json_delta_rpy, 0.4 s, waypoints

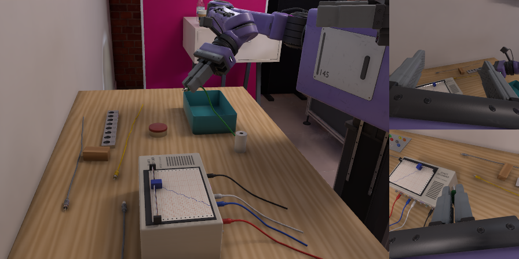R 503 -131 1025, 79 22 -57, 26 -96 0, 9. L 429 196 1234, 71 -70 -7, -71 -71 -2, 94. Base. Camera 859 616 1297, -40 -81 -43, -90 43 3

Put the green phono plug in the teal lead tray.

{"right": {"position": {"x": -47.8, "y": -155.1, "z": 15.1}, "rotation": {"roll": 0.1, "pitch": -0.3, "yaw": 22.3}, "grip": 0.00}, "left": {"position": {"x": -0.1, "y": 0.3, "z": 0.0}, "rotation": {"roll": 0.0, "pitch": 0.0, "yaw": 0.1}}, "base": {"forward": -0.1, "left": 0.0, "turn_left": 0.0}}
